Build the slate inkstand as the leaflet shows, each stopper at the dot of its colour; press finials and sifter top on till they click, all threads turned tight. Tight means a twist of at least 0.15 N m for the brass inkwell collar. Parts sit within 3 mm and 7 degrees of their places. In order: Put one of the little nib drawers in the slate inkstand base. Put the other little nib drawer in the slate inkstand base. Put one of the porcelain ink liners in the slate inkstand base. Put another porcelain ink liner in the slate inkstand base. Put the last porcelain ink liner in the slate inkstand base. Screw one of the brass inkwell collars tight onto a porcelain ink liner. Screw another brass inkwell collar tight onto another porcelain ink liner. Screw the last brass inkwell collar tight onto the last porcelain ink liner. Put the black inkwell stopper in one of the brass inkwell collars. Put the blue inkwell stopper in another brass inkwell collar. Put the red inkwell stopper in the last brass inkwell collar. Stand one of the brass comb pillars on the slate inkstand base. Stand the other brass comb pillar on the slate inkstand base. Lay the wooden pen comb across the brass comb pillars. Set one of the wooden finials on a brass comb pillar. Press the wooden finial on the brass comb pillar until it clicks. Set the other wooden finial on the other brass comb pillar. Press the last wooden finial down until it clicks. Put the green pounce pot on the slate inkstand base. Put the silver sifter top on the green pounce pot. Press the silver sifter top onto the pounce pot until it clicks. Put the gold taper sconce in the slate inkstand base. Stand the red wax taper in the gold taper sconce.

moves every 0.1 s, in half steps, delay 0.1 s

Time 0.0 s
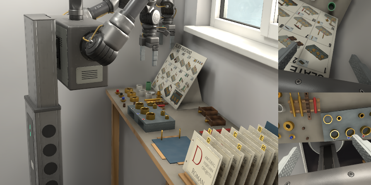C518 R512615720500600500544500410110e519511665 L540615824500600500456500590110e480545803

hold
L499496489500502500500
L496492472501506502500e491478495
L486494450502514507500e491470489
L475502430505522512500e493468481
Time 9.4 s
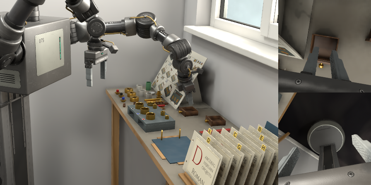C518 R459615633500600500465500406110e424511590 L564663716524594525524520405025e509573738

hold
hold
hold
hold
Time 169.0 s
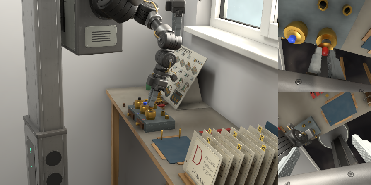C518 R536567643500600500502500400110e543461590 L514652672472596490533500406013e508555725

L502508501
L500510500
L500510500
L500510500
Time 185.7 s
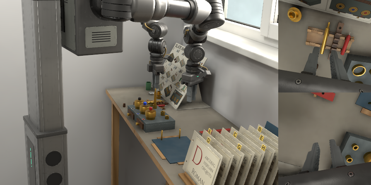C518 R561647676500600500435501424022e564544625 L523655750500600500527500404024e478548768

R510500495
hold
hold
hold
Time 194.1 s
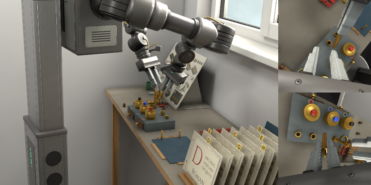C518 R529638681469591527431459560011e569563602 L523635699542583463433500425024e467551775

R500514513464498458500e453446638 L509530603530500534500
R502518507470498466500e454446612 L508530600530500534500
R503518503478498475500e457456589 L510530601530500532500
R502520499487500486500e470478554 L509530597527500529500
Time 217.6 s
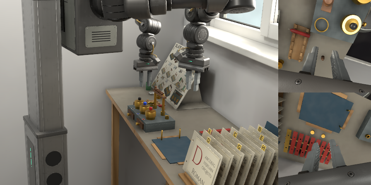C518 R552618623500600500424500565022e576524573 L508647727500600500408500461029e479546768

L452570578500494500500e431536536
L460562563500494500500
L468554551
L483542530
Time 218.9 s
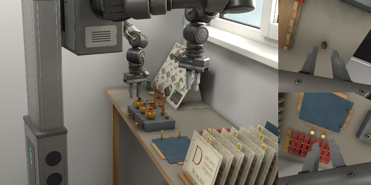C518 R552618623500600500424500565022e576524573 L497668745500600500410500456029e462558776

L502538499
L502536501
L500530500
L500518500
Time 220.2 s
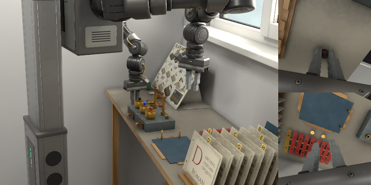C518 R552618623500600500424500565022e576524573 L497677745500600500410500456013e463564773

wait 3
L501480498
L501456496
L505426489
L511408478500502500500
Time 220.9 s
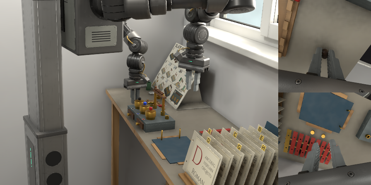C518 R552618623500600500424500565022e576524573 L497673744500600500410500456013e462562774

L521396458500504500500
L531394438500506500500e550436488
L541404418499506502500e572442469
L549416406499506502500e585450452
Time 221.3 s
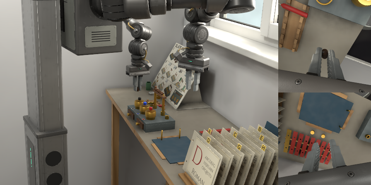C518 R552618623500600500424500565022e576524573 L501653737501600500409501458013e467550775

L553432397499506502500
L556444394500506500500
L558456390500506500500
L559466386500506500500
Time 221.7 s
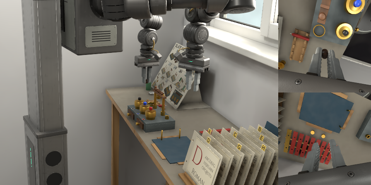C518 R552618622500600500424500565022e576524573 L512638716500600500408500462013e485542764

L557478383500506500500e586480394
L556492389500504500500e576476391
L548508408500504500500e557492404
L537520430e536514429
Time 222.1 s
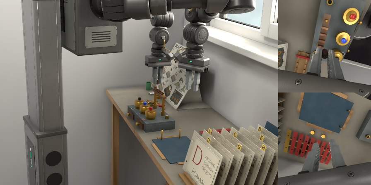C518 R552618623500600500424500565022e576524573 L524633693500600500406500465013e502537743

L520530460e519524458
L509530484
L500520500
hold
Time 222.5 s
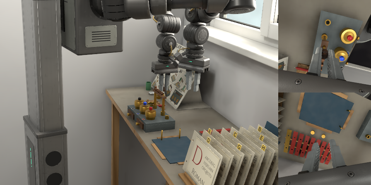C518 R552618622500600500424500565022e576524573 L529638683500600500406500466013e507541732

hold
hold
L501504498
L502508499
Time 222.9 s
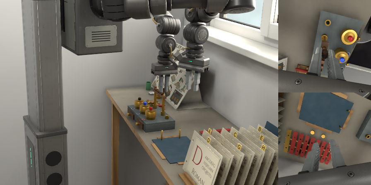C518 R552618622500600500424500564022e576524573 L529639683500600500406500466013e507542732

L500510500
L500510500
L500510500
L500510500
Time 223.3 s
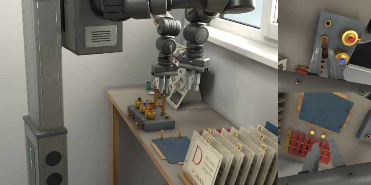C518 R552618623500600500424500565022e576524573 L529641683500600500406500466013e507543732

L500512500
L498514499
L498510499
hold
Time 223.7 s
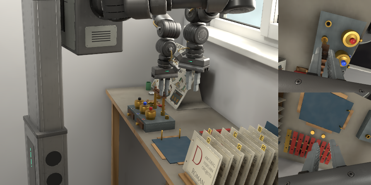C518 R552618622500600500424500565022e576524573 L529643683500600500406500466013e507545731

L500506500
hold
L500506500500500500511
L499506502
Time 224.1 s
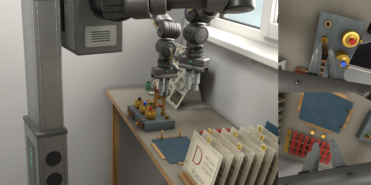C518 R552618622500600500424500565022e576524573 L529643683500600500406500466013e507545731

hold
hold
hold
L500490500
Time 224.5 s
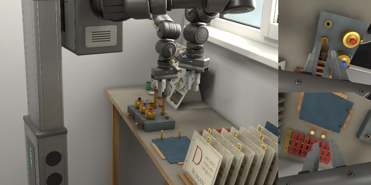C518 R552618623500600500424500565022e576524573 L529644683500600500406500466024e507545731

L500482500
L500474500
L498474499
L496476499
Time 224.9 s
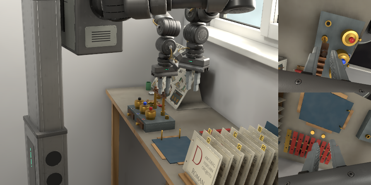C518 R552618622500600500424500565022e576524573 L529640683500600500406500466024e507543732

L494482498
hold
hold
hold
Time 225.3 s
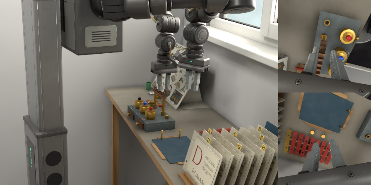C518 R552618622500600500424500565022e576524573 L529637683500600500406500466024e507540732

L498500499500500500476
hold
hold
L500500500
hold
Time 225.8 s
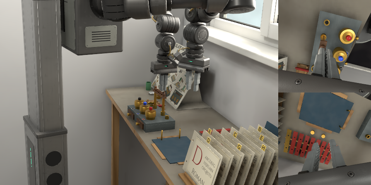C518 R552618622500600500424500565022e576524573 L528637683500600500406500466000e507541732

hold
L500504500
L500510500
L500514500
L500516500
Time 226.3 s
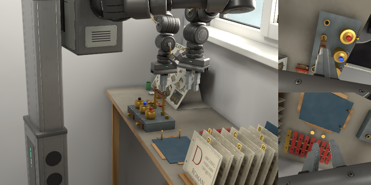C518 R552618622500600500424500565022e576524573 L529638683500600500406500466000e507541732

L498520499
L498526501
L499532504
L499538504
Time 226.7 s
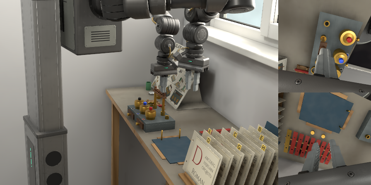C518 R552618622500600500424500565022e576524573 L529639682501600500406501466000e507542732

L499542504
hold
hold
hold
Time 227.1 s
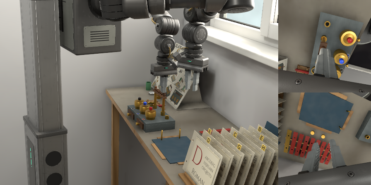C518 R551618622501600500424500565022e576524573 L529639682502600500406502466000e507542732

L496524505
L496506507
L497488516499498504500
L498472529499494502500
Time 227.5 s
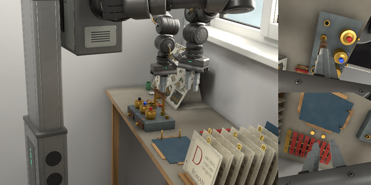C518 R552618622500600500424500565022e576525573 L528639683501600500406501466000e507542732

L494468555501486498500
L491478581501478496540
L490492603502472494540
L491500616502466494540
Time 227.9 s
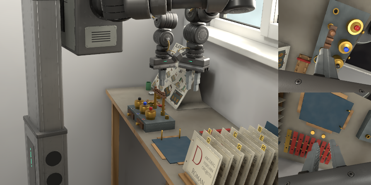C518 R552618622500600500424500565022e576524573 L527634695502600501410502456000e503538741

L491506616502464494540
L491508614502460494532
L490510610500458492500e436502569
L490510610501456490500e436500562
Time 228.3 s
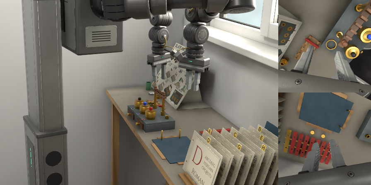C518 R552618623500600500424500565022e576524573 L526635719506600503426506433048e490538758

L491512608501456490500
L492514606498456491500
L492514606498454491500
L494514605499454489500
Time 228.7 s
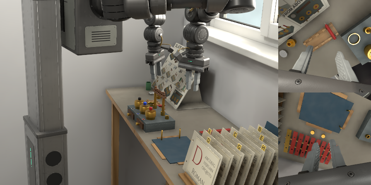C518 R552618623500600500424500565022e576524573 L524638741511599505451510414048e477539770

L492514606499454489500
L490516603497454489500
L490518605497454489500
L492518606495456488500
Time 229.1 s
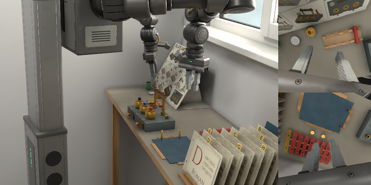C518 R552618622500600500424500565022e576524573 L522641763516598508483511402048e463542778

L494520607495458488500
L494522607495458488500
L491524608495460488500e470516510
L491524608495462488500
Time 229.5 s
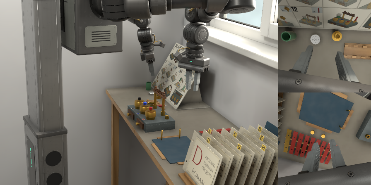C518 R552618623500600500424500565022e576524573 L520645785521597510514507401048e454545782

L491528608497464491500
L490532603497468491500
L492534589496476493500
L494534569498482493500
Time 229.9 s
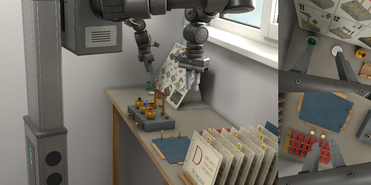C518 R552618623500600500424500565022e576524573 L518651807525596512537502407048e451550782

L498534541499490496500
L499530518501494498500
L501518504
hold
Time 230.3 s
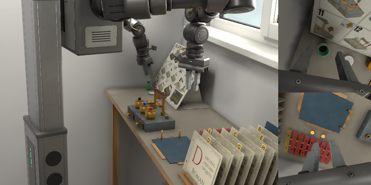C518 R552618623500600500424500565022e576524573 L517658815526596513544500410048e454556780

hold
hold
L500510500
L502520499
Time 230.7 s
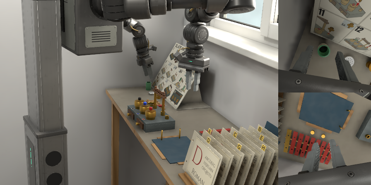C518 R552618623500600500424500565022e576524573 L517658815527595513544500410048e454557780

L501532498
L501536498
L500534500
L500528500
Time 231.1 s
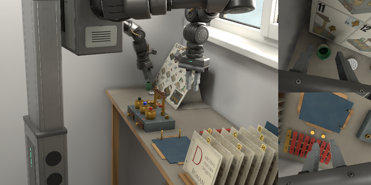C518 R552618623500600500424500565022e576524573 L518665815526596513544500410048e456561777

L499518502
L501512498
hold
hold
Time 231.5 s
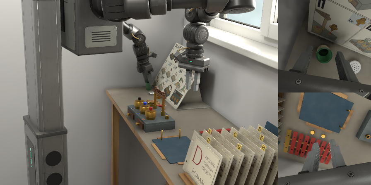C518 R552618623500600500424500565022e576524573 L518668815526596513544500410048e459565775

L499500502500498500474
hold
hold
hold
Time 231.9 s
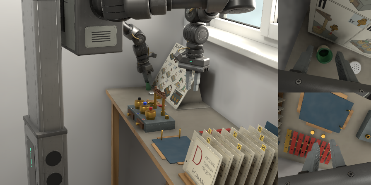C518 R552618623500600500424500565022e576524573 L518668815526596513545500411040e459565775

hold
hold
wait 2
L499486496500502500500
L500472485500504500500
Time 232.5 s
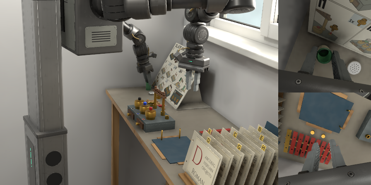C518 R552618623500600500424500565022e576524573 L518668815526596513545500410031e459565775

L499462462500508500500
L499464433499512502500
L500464408498520501500
L500468394497524503500
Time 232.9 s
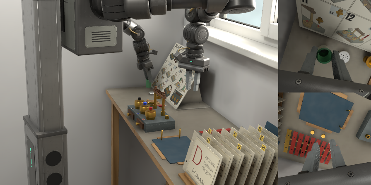C518 R552618623500600500424500565022e576524573 L518661805527596512538501408031e453559780

L501470385499530504500
L501472384499532502500e493474508
L501474385498534501500e503474505
L498478387498536501500e508486500
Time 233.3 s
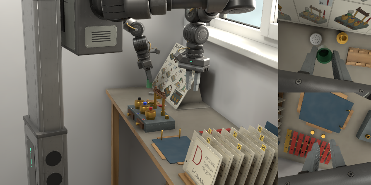C518 R552618623500600500424500565022e576524573 L518655782527596506518501402031e449553782

L498480387498536501500e513492498
L501480385498536501500e523490494
L501482385498536499500e528494491
L501484384498536499500
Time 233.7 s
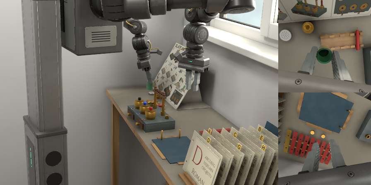C518 R552618623500600500424500565022e576524573 L518651759527596498493500400031e451550782

L499486383499534498500
L501486384499532498500
L498492387501528498500
L500498394501524498500
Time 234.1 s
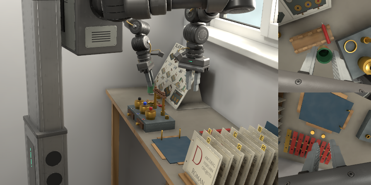C518 R552618623500600500424500565022e576524573 L518648735527596491470500405031e458551779

L500508408498520499500
L500516429498514499500
L500524458
L499526483
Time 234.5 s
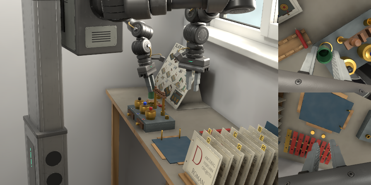C518 R552618622500600500424500565022e576524573 L518650718527596488458500409031e468555773

L497518497500502500500
L498506501
hold
hold
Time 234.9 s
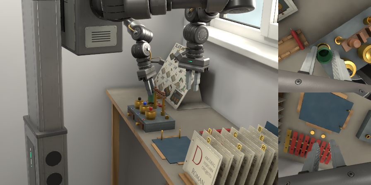C518 R552618623500600500424500564022e576524573 L518653717527596487457500410031e469558772

L502502501
L504506501
L502510501
L500512500
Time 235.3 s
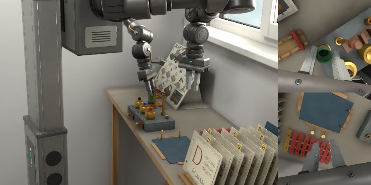C518 R552618622500600500424500565022e576524573 L518654717526596487457500410031e469558772

L499510498
L501510498
L500512500e501504498
L500514500e501504498
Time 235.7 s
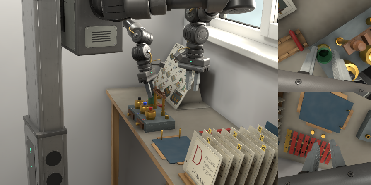C518 R552618622500600500424500565022e576524573 L518656717526596487457500410031e469560771

L500510500e501504498
Le500502500
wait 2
L500502500500500500511
hold
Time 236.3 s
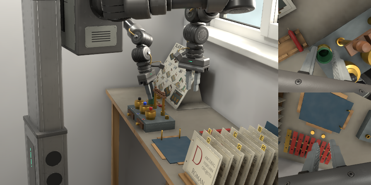C518 R552618622500600500424500565022e576524573 L518658717527596487457500410031e469560771

hold
hold
L500496500
L500484500
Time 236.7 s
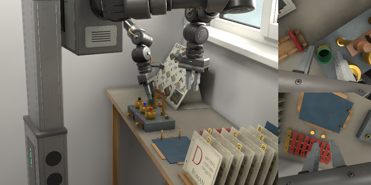C518 R552618623500600500424500565022e576524573 L518658717527596487457500410042e469561771

L498472501
L483470509500498500500
L467476526500496500500
L460486557500492500500
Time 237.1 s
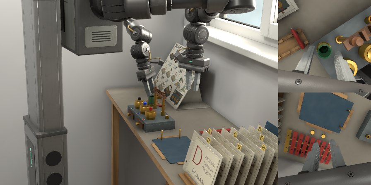C518 R552618622500600500424500565022e576524573 L516653718527596488458500409042e468558772

L464494585500490500512
L473500607500488500500
L482506616500484500500e430478533
L492510619500482500500
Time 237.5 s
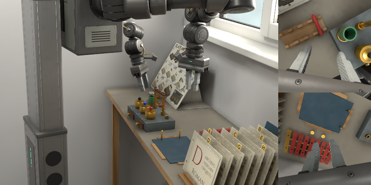C518 R552618623500600500424500565022e576524573 L509652736528596490465500406054e454554780

L498512618500482500500
L503516618500482500500
L507518619500482500500
L513520617500482500500
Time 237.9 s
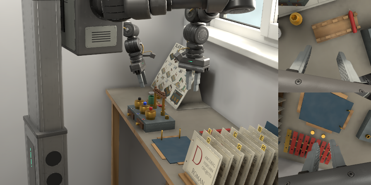C518 R552618622500600500424500565022e576524573 L509655760529596493477500403054e443552784

L522522617502482501500
L529524607502484501500
L537524594501488498500
L542524571501490498500
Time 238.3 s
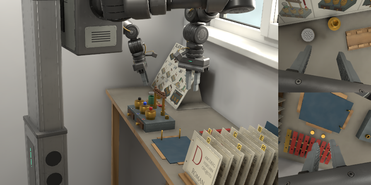C518 R552618623500600500424500565022e576524573 L514660783529596496489500401054e444554784

L542522550
L530522526502496501500
L518520510
L508512500
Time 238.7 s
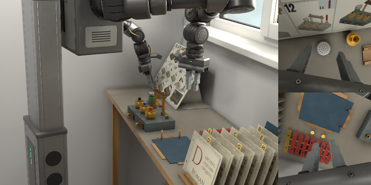C518 R552618623500600500424500565022e576524573 L521665793529596498493500400054e453559779

hold
hold
hold
L501510498
